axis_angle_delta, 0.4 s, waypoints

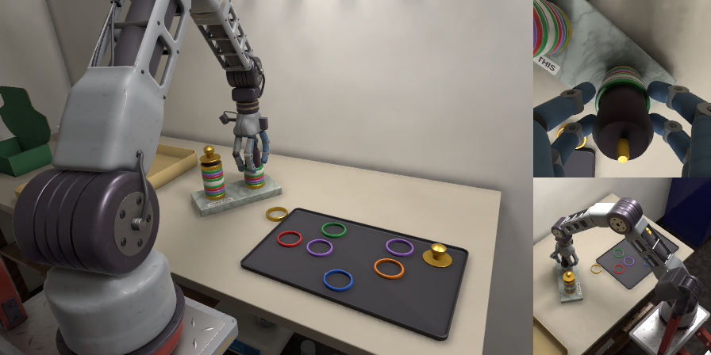R 864 158 95, -1 0 -100, 99 11 -1, 49, tips 19 -33 147, 18 32 146, -18 33 146, -18 -33 146. Base. Camera 60 -411 524, 75 49 -44, 52 -85 -7

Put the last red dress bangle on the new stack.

position: 0.0 0.0 2.5; gripper: 5.3; thumb: 0.0 -0.1 0.0; index: 0.0 0.2 0.0; middle: 0.0 0.1 0.0; ring: 0.0 -0.2 0.0
base: 0.0 0.0 0.0
